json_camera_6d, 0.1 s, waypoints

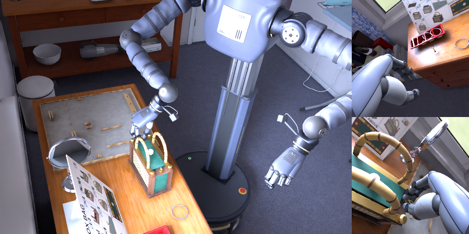R -139 79 1480, -12 70 71, -90 23 -37, 4, tips 15 37 124, 24 54 125, 6 57 125, -10 41 58, -22 40 52. L 324 211 1207, -10 74 66, 73 -40 55, 21, tips 15 -29 125, 24 -65 125, 6 -65 125, -10 -40 66, -21 -39 59. Base. Camera 1202, 9 -74 -67
{"right": {"position": [-0.139, 0.079, 1.480], "rotation": [0.421, 0.679, -0.601, -0.900, 0.229, -0.372], "gripper": 0.004, "thumb": [0.015, 0.037, 0.124], "index": [0.024, 0.054, 0.125], "middle": [0.006, 0.057, 0.125], "ring": [-0.010, 0.041, 0.058], "little": [-0.022, 0.040, 0.052]}, "left": {"position": [0.324, 0.211, 1.207], "rotation": [-0.677, -0.537, 0.504, 0.730, -0.401, 0.554], "gripper": 0.021, "thumb": [0.015, -0.029, 0.125], "index": [0.024, -0.065, 0.125], "middle": [0.006, -0.065, 0.125], "ring": [-0.010, -0.040, 0.066], "little": [-0.021, -0.039, 0.059]}, "base": [0.000, 0.000, 0.000]}

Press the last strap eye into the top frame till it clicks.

{"right": {"position": [-0.139, 0.080, 1.480], "rotation": [0.386, 0.688, -0.614, -0.915, 0.204, -0.347], "gripper": 0.000, "thumb": [0.017, 0.058, 0.117], "index": [0.022, 0.045, 0.121], "middle": [0.006, 0.048, 0.121], "ring": [-0.010, 0.041, 0.057], "little": [-0.021, 0.040, 0.052]}, "left": {"position": [0.324, 0.211, 1.207], "rotation": [-0.677, -0.537, 0.504, 0.730, -0.401, 0.553], "gripper": 0.021, "thumb": [0.015, -0.029, 0.125], "index": [0.024, -0.065, 0.125], "middle": [0.006, -0.065, 0.124], "ring": [-0.010, -0.040, 0.065], "little": [-0.021, -0.039, 0.059]}, "base": [0.000, 0.000, 0.000]}
